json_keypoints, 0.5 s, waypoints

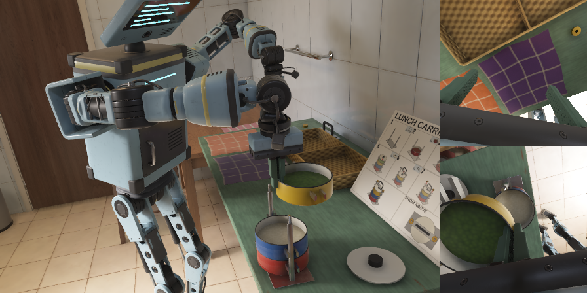R 605 -257 1100, -1 1 -100, -78 -62 0, 3. L 366 352 1091, 0 0 -100, 0 -100 0, 110. Base. Camera 881 -938 1482, -49 79 -36, 87 48 -11
{"right": {"points": [605.8, -258.2, 1220.1, 613.8, -250.0, 1100.1, 595.5, -264.5, 1100.2]}, "left": {"points": [365.9, 352.2, 1210.6, 366.1, 287.3, 1090.5, 366.0, 417.3, 1090.6]}, "base": [0.0, 0.0, 0.000]}

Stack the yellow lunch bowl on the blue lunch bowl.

{"right": {"points": [550.8, -276.2, 1203.4, 559.6, -268.2, 1083.5, 543.3, -280.4, 1083.3]}, "left": {"points": [365.3, 352.1, 1210.7, 365.5, 287.2, 1090.6, 365.4, 417.2, 1090.8]}, "base": [-0.1, 0.0, 0.000]}
